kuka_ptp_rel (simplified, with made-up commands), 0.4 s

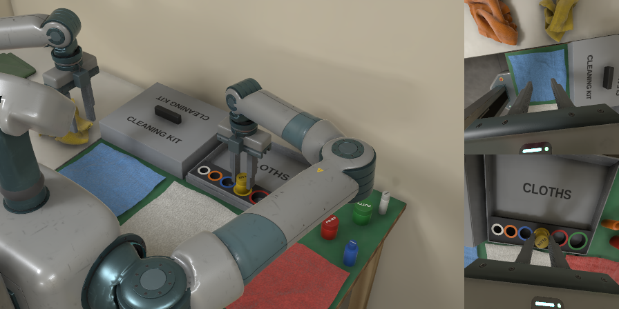R joints 92 17 -96 92 92 -85 74, 616 -22 58, 0 0 -100, 1 -100 0, 34. L joints 106 69 -89 129 105 -99 -29, 440 352 188, 0 -1 -100, 100 0 0, 49. Torso joints 621. Base. Camera -268 -618 1048, 62 44 -65, 58 -81 0

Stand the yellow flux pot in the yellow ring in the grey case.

R: PTP_REL {A1 -0.80, A2 0.11, A3 -0.36, A4 0.25, A5 -1.10, A6 0.79, A7 0.25}
R: GRIP(27.8)
